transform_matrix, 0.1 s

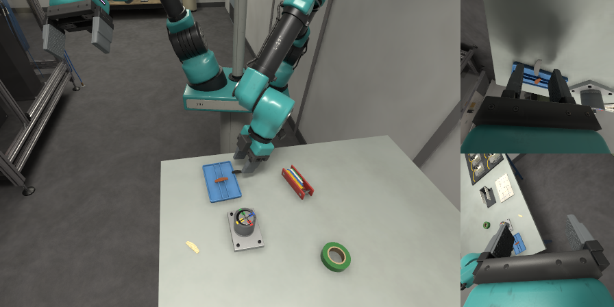R 622 -310 1229, 79 5 -61, -7 -98 -18, 94. L 595 32 894, 11 -35 -93, 89 45 -6, 46. Camera 1094 2 1431, -70 -2 -71, -4 100 2
right matrix: 0.605 -0.071 0.793 0.622 -0.183 -0.982 0.051 -0.310 0.775 -0.176 -0.607 1.229; gripper: 0.094
left matrix: -0.443 0.890 0.109 0.595 0.823 0.452 -0.345 0.032 -0.356 -0.064 -0.932 0.894; gripper: 0.046

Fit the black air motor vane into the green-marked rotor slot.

left matrix: -0.444 0.890 0.109 0.597 0.822 0.452 -0.345 0.028 -0.356 -0.064 -0.932 0.893; gripper: 0.018
